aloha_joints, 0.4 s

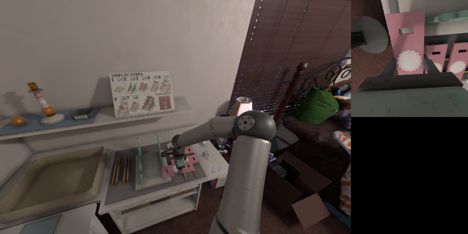R joints 51 38 59 122 -46 46 -52, 463 -22 94, 0 1 -100, 100 -1 0, 69. Torso joints 467. Camera 19 125 743, 83 -24 -51, -28 -96 0
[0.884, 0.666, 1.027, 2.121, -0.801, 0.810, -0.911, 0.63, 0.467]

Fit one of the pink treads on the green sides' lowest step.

[0.606, 0.671, 1.008, 2.056, -0.766, 0.845, -0.696, 0.54, 0.467]
